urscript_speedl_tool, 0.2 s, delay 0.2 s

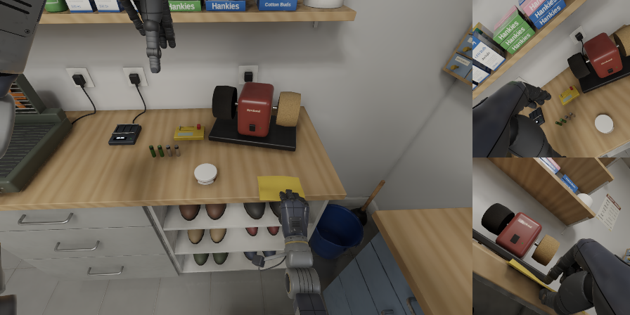R 142 562 403, 0 42 91, 0 -91 42, 2, tips 15 32 125, 16 55 126, 6 43 75, -10 41 66, -22 39 60. L -129 136 405, 0 100 0, 4 0 -100, 96, tips 15 12 123, 21 -106 124, 4 -106 125, -13 -107 122, -28 -104 102. Camera 570, 0 70 72, 100 0 0

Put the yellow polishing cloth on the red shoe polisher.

speedl(in_tool([0.002, 0.004, -0.011, 0.00, 0.00, 0.00]), a=5) # right
rq_move(255) # right
set_thumb([0.000, 0.018, 0.001]) # right
set_index([0.001, -0.006, -0.002]) # right
set_middle([0.000, 0.000, 0.000]) # right
set_ring([0.000, 0.000, 0.000]) # right
set_little([0.000, 0.000, 0.000]) # right
speedl(in_tool([0.000, 0.000, 0.000, 0.00, 0.00, 0.00]), a=5) # left
rq_move(0) # left
set_thumb([0.000, 0.000, 0.000]) # left
set_index([0.000, 0.000, 0.000]) # left
set_middle([0.000, 0.000, 0.000]) # left
set_ring([0.000, 0.000, 0.000]) # left
set_little([0.000, 0.000, 0.000]) # left
